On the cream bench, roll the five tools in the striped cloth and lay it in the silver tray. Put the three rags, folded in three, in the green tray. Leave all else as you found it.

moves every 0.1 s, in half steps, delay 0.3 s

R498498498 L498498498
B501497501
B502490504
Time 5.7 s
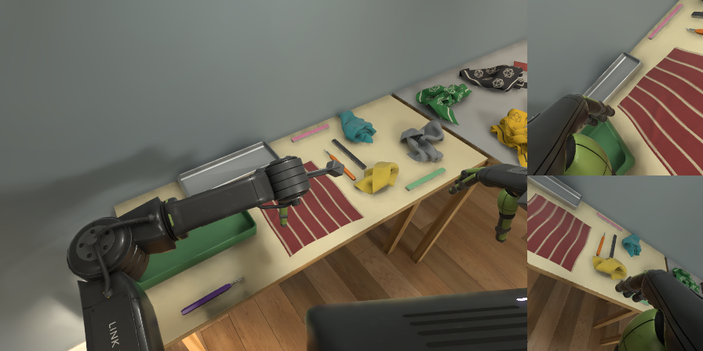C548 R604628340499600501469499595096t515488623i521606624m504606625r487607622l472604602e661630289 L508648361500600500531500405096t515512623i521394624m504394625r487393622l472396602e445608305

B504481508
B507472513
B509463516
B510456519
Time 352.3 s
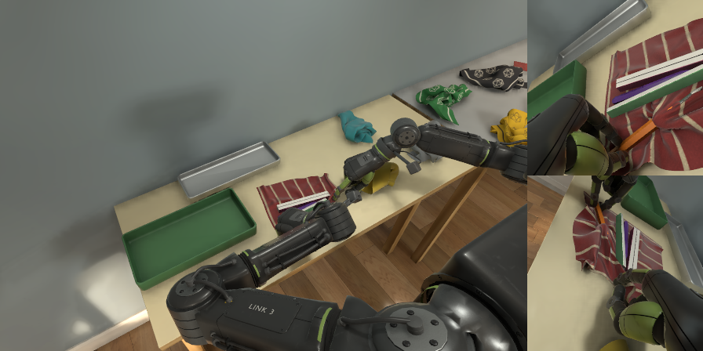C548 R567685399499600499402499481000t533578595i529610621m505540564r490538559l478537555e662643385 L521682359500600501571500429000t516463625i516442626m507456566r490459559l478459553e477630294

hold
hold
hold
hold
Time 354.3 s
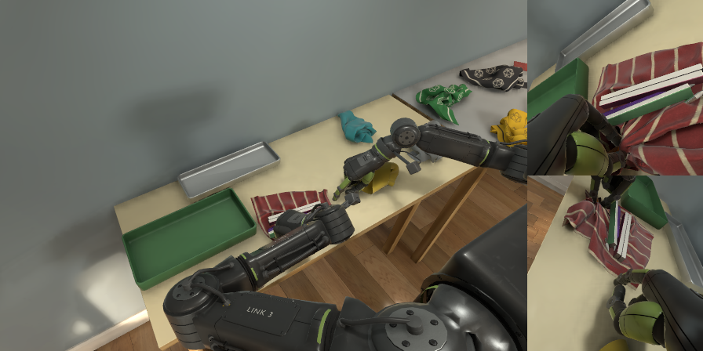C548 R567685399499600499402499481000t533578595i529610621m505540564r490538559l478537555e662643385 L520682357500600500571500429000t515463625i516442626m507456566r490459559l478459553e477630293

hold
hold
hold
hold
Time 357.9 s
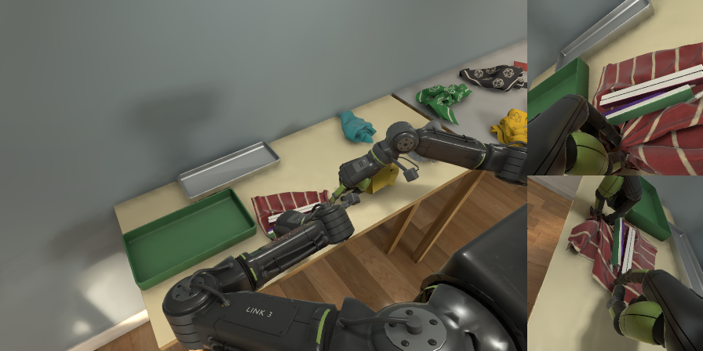C548 R561682390500600500402500481000t533578595i529610621m505540564r490538559l478537555e658644385 L520682357500600500571500429000t515463625i516442626m507456566r490459559l478459553e477630293

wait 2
R501500498
R501502498
R501502498
R499502497
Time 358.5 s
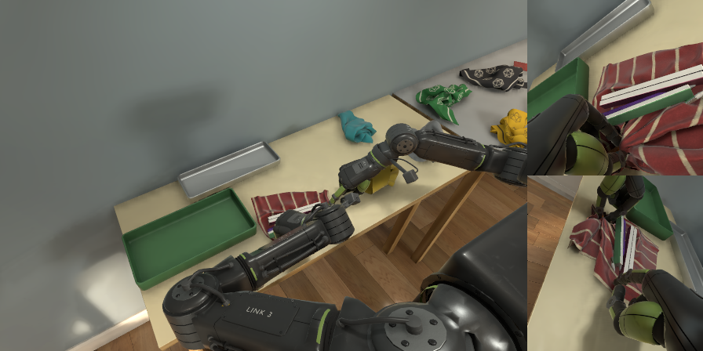C548 R562683390500600500402500481000t533578595i529610621m505540564r490538559l478537555e658644385 L520682357500600500571500429000t515463625i516442626m507456566r490459559l478459553e477630293

R499504497
R501504498
R500502500
R500502500
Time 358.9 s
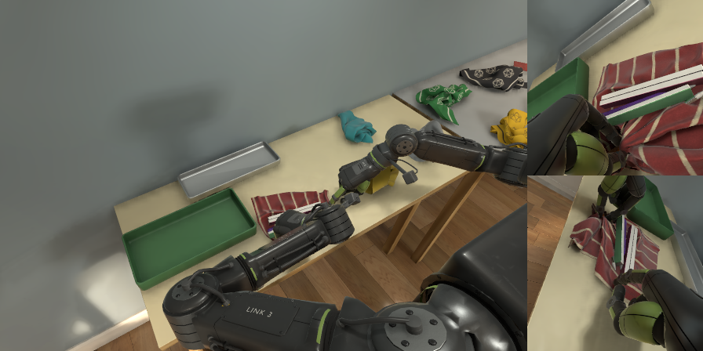C548 R562684390500600500402500481000t533578595i529610621m505540564r490538559l478537555e658645384 L520682357500600500571500429000t515463625i516442626m507456566r490459559l478459553e477630293

R499502497
R499504497
hold
R501502498501500498500
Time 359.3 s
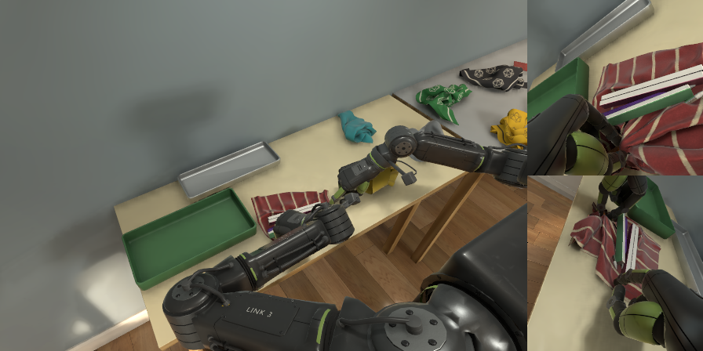C548 R561685390500600500402500481000t533578595i529610621m505540564r490538559l478537555e658645384 L520682357500600500571500429000t515463625i516442626m507456566r490459559l478459553e477630293

L501500498
hold
Ri499499501
hold
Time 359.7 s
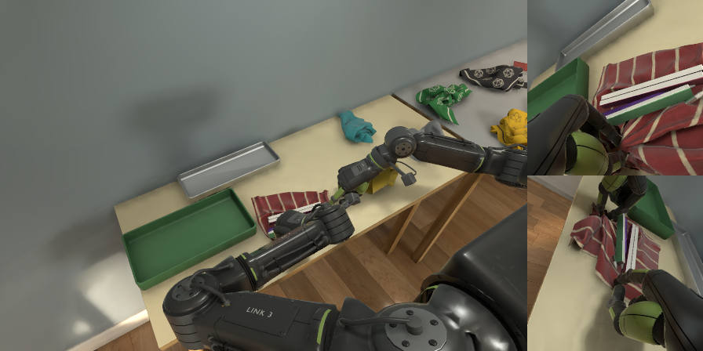C548 R561685390499600500402499481000t533578595i529610621m505540564r490538559l478537555e658645384 L520682357500600500571500429000t515463625i516442626m507456566r490459559l478459553e477630293

hold
Ri500498500
hold
hold
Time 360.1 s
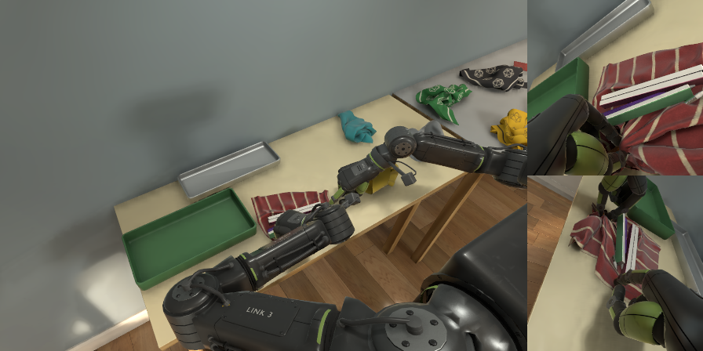C548 R561685390499600500402499481000t533578595i529611621m505540564r490538559l478537555e658645384 L520682357500600500571500429000t515463625i516442626m507456566r490459559l478459553e477630293

R503502499
hold
hold
Ri499497502
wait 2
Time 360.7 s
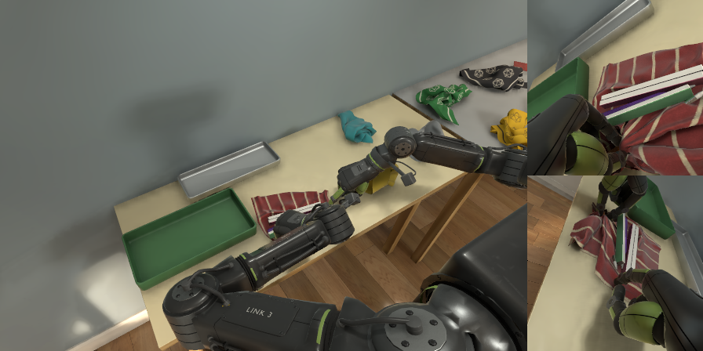C548 R561685390499600500402499481000t533578595i529611621m505540564r490538559l478537555e658645384 L520682357500600500571500429000t515463625i516442626m507456566r490459559l478459553e477630293

hold
Ri500497501
hold
hold
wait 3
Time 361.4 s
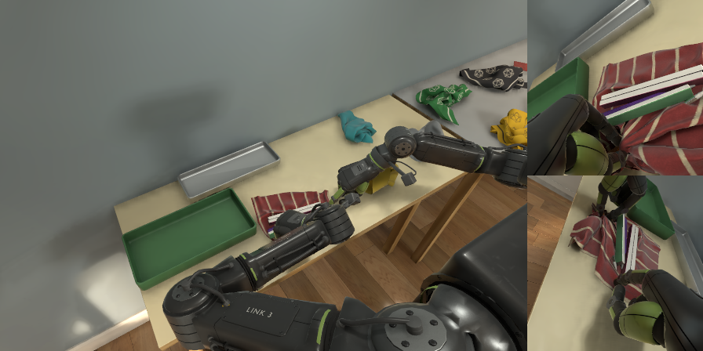C548 R561685390499600500402499481000t533578595i529610621m505540564r490538559l478537555e658645384 L520682357500600500571500429000t515463625i516442626m507456566r490459559l478459553e477630293

hold
hold
hold
hold
hold
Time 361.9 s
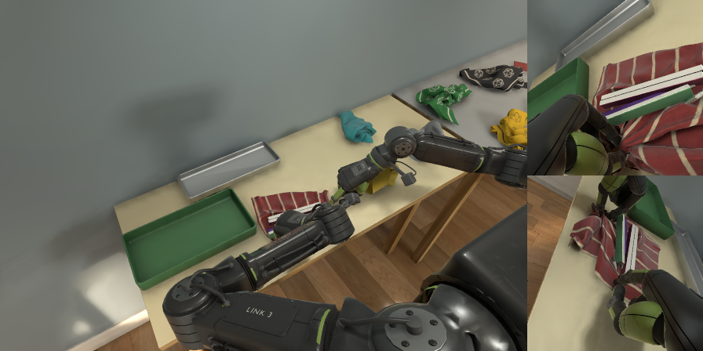C548 R561685390499600500402499481000t533578595i529610621m505540564r490538559l478537555e658645384 L520682357500600500571500429000t515463625i516442626m507456566r490459559l478459553e477630293

hold
hold
Ri499497500
hold
hold
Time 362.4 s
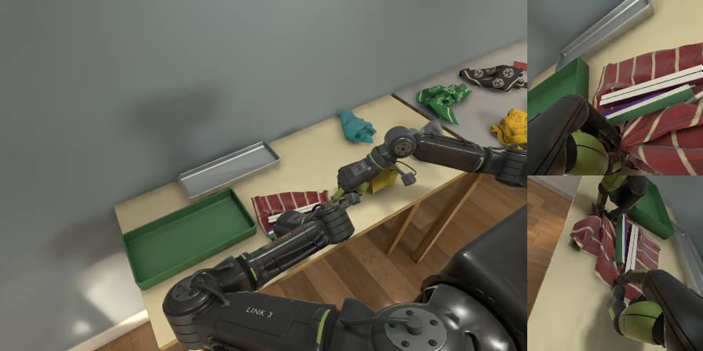C548 R561685390499600500402499481000t533578595i529610621m505540564r490538559l478537555e658645384 L520682357500600500571500429000t515463625i516442626m507456566r490459559l478459553e477630293

Ri500497501
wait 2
Ri500497502 L501498498
L501496498
Ri500496502 L501494498
Ri500497501 L500492500
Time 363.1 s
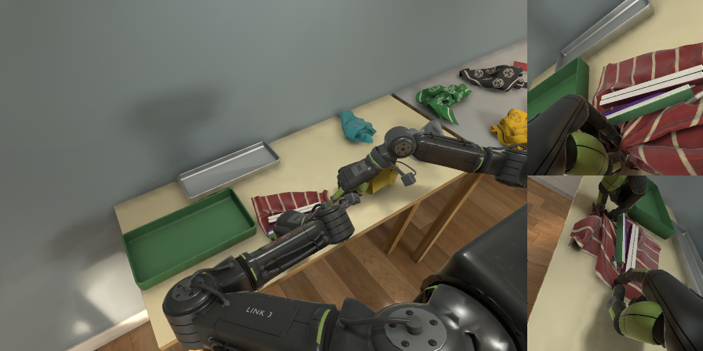C548 R561685390499600500402499481000t533578595i529610621m505540564r490538559l478537555e658645384 L520682357500600500571500429000t515463625i516442626m507456566r490459559l478459553e477630293

Ri500498501
Lr500499499
L501498498
hold
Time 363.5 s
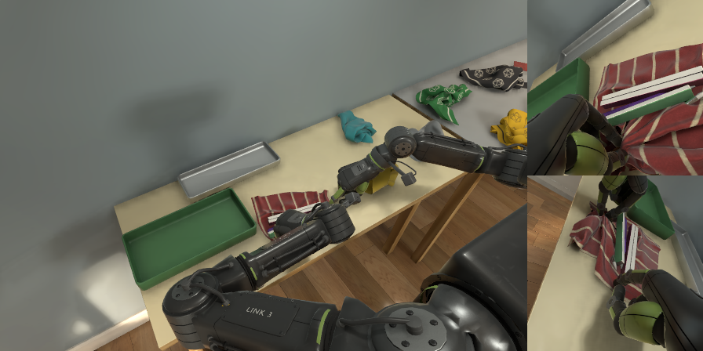C548 R561685390499600500402499481000t533578595i529609622m505540564r490538559l478537555e658645384 L520681357500600500571500429000t515462625i516443626m507456566r490459559l478459553e477630293

hold
hold
hold
R504504499i500499500
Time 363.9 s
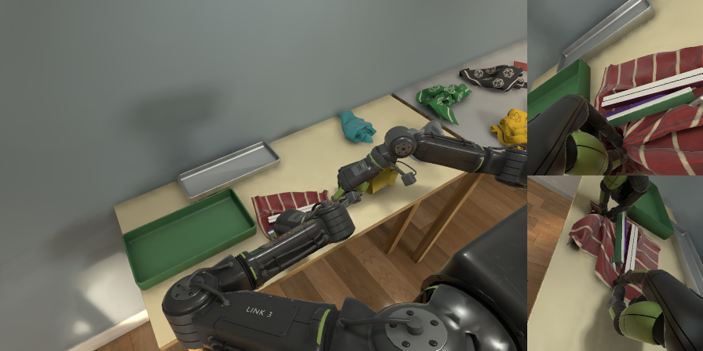C548 R561685390499600500402499481000t533578595i529609622m505540564r490538559l478537555e658645384 L520680357500600500571500429000t516458624i516446625m507456566r490458558l478459553e476630293

R506504502
R509504505
R510504507
R512504510i499497501
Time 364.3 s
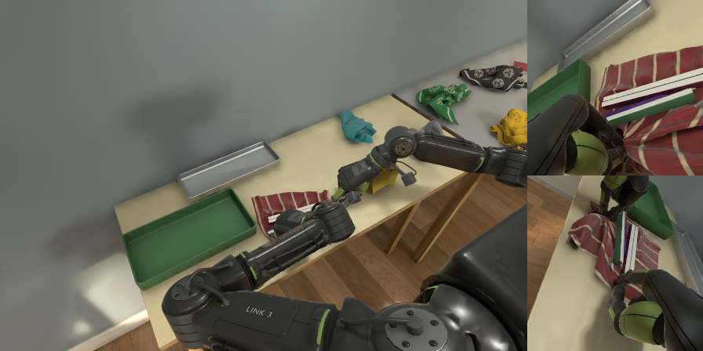C548 R561685390499600500402499481000t533578595i529610622m505540564r490538559l478537555e658645384 L520680357500600500571500429000t516457623i517447625m507456566r490458558l478459553e476630293

R515504513i498496501 Lt500499501i500498500m500500508r500502508l500502507
R517506514499500496500i498495502
R515506511 Lt500499501
R515506513 Lt500498501i500499501
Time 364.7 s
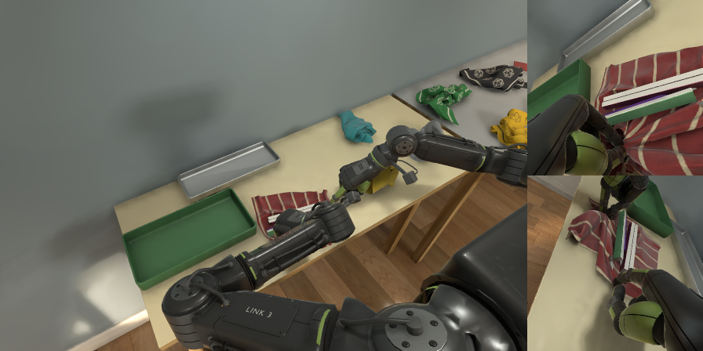C548 R562685391499600500402499481000t533578595i530612621m505540564r490538559l478537555e659645384 L520680357500600500571500429000t515457623i516446625m507456566r490458558l478459553e476630293

R517506514i498493503 Lt500497500
R519506514i498492503 Lt500498500i500501499
R517506514i497490504 Lt501497498i501508497m500500499r500500499l501500499
R515506513i497489504 L499504497497500501500t500493497i501512496m500500497r500500497l501500497
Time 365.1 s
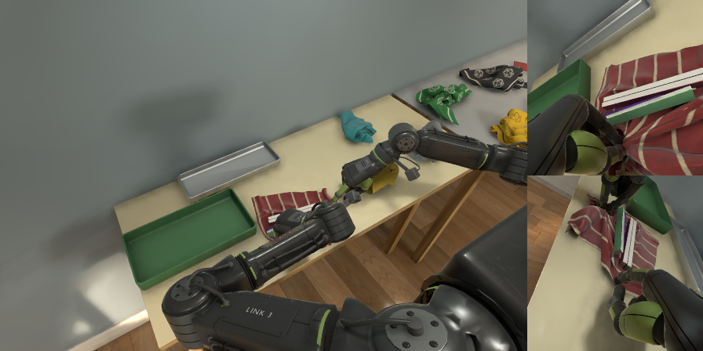C548 R565686394499600499402499481000t533578595i530614620m505540564r490538559l478537555e661644384 L520680357500600500571500429000t515455624i516442626m507456574r490460566l478461560e476630293

R515508511i497488505 Lt500494498i501509498
R512508510i497487505 L501502498t500494498m500500497r500500497l501500497
R510508507i496486505 L501502498500500500500m500500497r500500497l501499497
Ri496485505 Lm500500497
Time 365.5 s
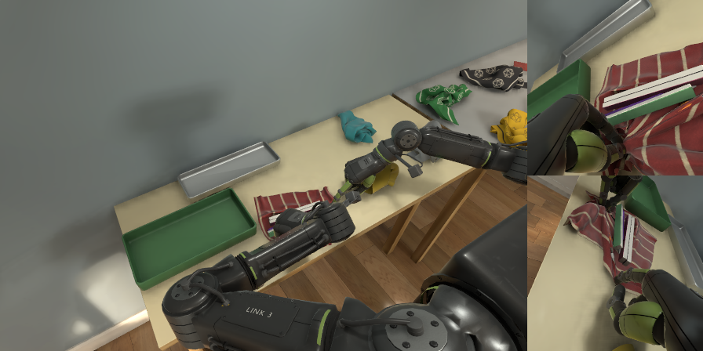C548 R567686396499600499402499481000t533578595i530615619m505540564r490538559l478537555e663643384 L520680357500600500571500429000t516454624i516443625m507456573r490460566l479461559e476630293

Ri496485504 Lm500500497r500500497l500499498
R508508502 Lm500500497r500499498
Ri497486504 Ll500499499
Ri497487504 Li501508497r500499499l500499499
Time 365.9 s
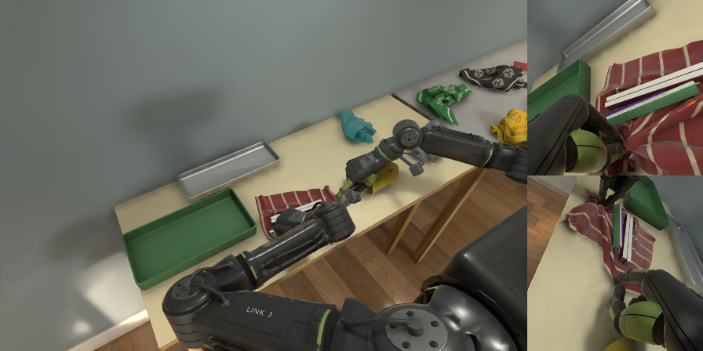C548 R568686398498600499402498481000t533578595i529613620m505540564r490538559l478537555e663643384 L520680357500600500571500429000t515454624i516444626m507456569r490460561l479460555e477630293

Ri498489504 Lt501492498i502509497m500500498r500499498l500499499
Ri498488503 Lt501492497l500499498
Ri498490503 Lm500499498r500499498
L500494500t501495498i501507498m500500499r500500499
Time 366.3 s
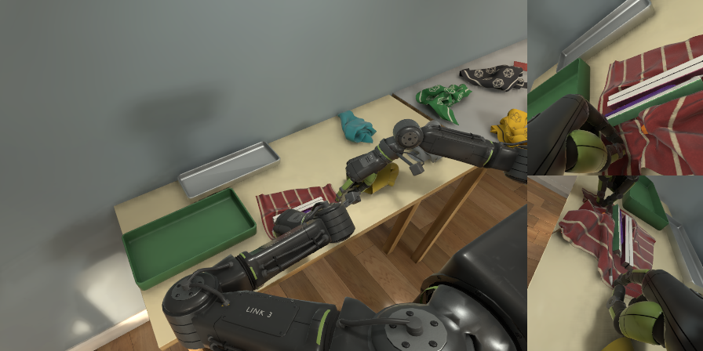C548 R568685398498600499402498481000t533578595i528608622m505540564r490538559l478537555e664642384 L520681357500600499571500429000t515455624i516444626m507456566r490459559l479459553e477630293

Ri499491503 L500490500t500505500i499499499m500501503r500500502l500500501
Ri499492502 L501482498t500517501i499490500m500501504r500501504l501502506
Ri499493502 L501474498t499520500i498486500m499501508r500501508l501502507
Ri499493502 L499472497t500516500
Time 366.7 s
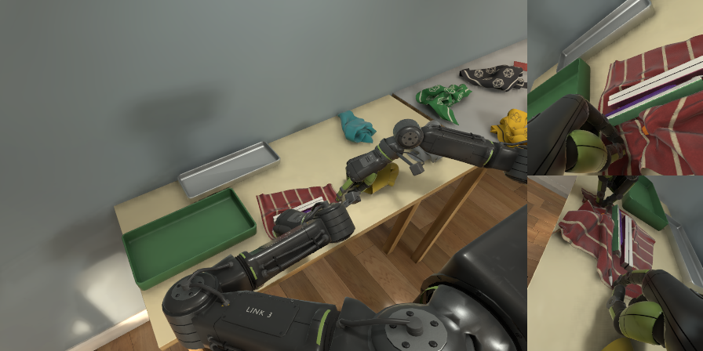C548 R568685398498600499402498481000t533578595i528607622m505540564r490538559l478537555e664642384 L520680357500600499571500429000t515455624i517444626m507455564r490458557l478458552e477630293

Ri499494502 L497472497m500500505r500501504l500501503
Ri500494502 L497476497500502500500
Ri500494502 L498482499m500500502
Ri500495502 L498484499500502500500
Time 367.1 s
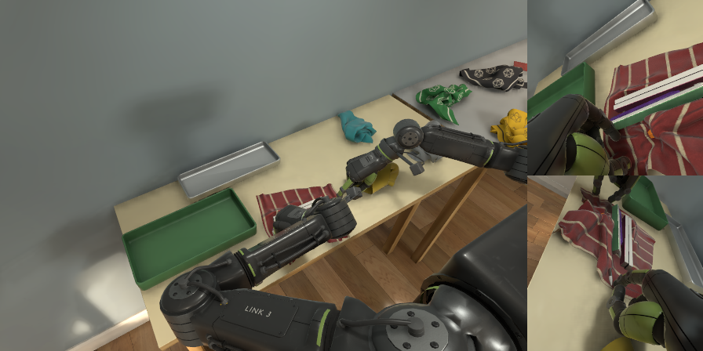C548 R568685398498600499402498481000t533578595i528607622m505540564r490538559l478537555e664642384 L520676357500600500571500429014t515473625i515432626m506457572r490459564l479460558e476628294

L497484497500504500500e493484496
L495484496500504500500
Ri499495502 L497484497500504500500
L496486499501506498500
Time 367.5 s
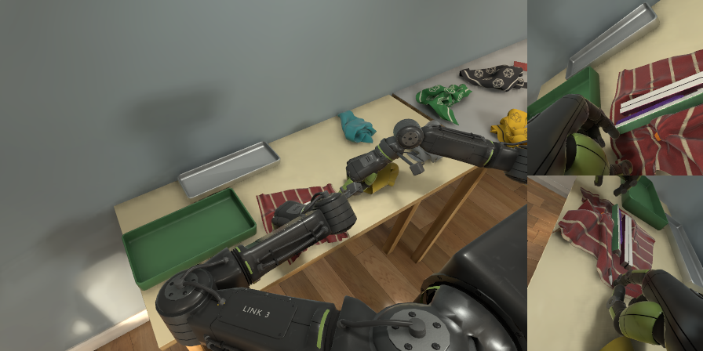C548 R568685398498600499402498481000t533578595i528608622m505540564r490538559l478537555e664642384 L519672356500600500570500429017t515476624i515430626m506457574r490460566l479461559e475626293

Ri499496501 L496486499501508498500
L495486496500508500500
L495488496500508500500
L495488496500508500500
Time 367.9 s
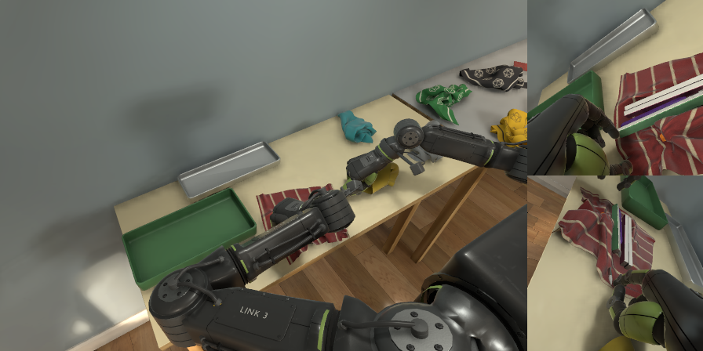C548 R568685398498600499402498481000t533578595i529608622m505540564r490538559l478537555e664642384 L518668356500600500567500426018t515476624i515430626m506457574r490460566l479461559e473623292

Ri500496502 L496488499500510500500
L494488498500510500500
Ri500497501 L495488496500512500500
L495490496500512500500
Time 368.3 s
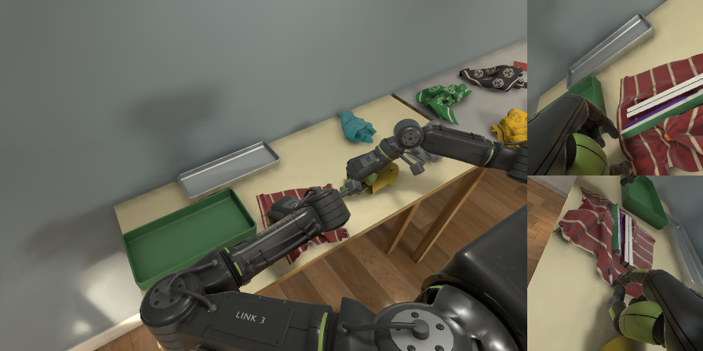C548 R568685398498600499402498481000t533578595i528609621m505540564r490538559l478537555e664642384 L517666356500600500563500422018t515476624i515430626m506457574r490460566l479461559e472621289

L492492498500512500500
L494492498500514500500
L495490496500514500500
L492490498500516500500
